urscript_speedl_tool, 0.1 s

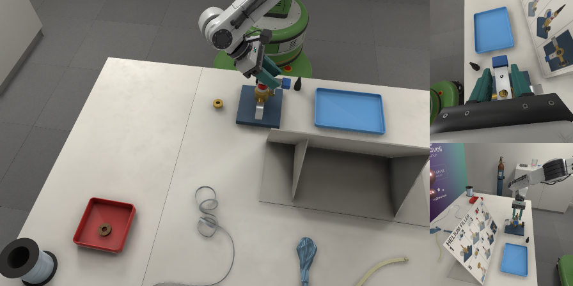R 144 692 676, 71 69 -13, -18 0 -98, 37. Base. Camera 829, -3 83 56, 100 3 0

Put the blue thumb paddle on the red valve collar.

speedl(in_tool([0.000, 0.000, 0.000, 0.00, 0.00, 0.00]), a=5)
rq_move(142)
set_base([0.000, 0.000, 0.00])
